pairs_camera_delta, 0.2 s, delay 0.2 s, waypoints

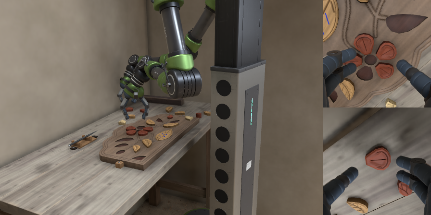R -198 -37 1891, 3 95 30, 82 -20 54, 54, tips 0 -36 146, 12 35 146, -12 36 147. L -119 38 1442, 3 96 29, -99 6 -9, 58, tips 0 37 145, 12 -38 146, -12 -37 146. Base. Camera 560, -3 -96 -29

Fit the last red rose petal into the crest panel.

R: position x=+1 y=+40 z=+14 rotation rx=-0.1 ry=+0.2 rz=+0.4 grip=-12 thumb thumb_x=+0 thumb_y=+6 thumb_z=+0 index index_x=+0 index_y=-4 index_z=+1 middle middle_x=+0 middle_y=-6 middle_z=+0 | L: position x=-44 y=+19 z=-42 rotation rx=+0.6 ry=+2.2 rz=+0.8 grip=+1 thumb thumb_x=+0 thumb_y=+0 thumb_z=+0 index index_x=+0 index_y=+0 index_z=+0 middle middle_x=+0 middle_y=+0 middle_z=+0 | base forward=+0 left=+0 turn_left=+0.0
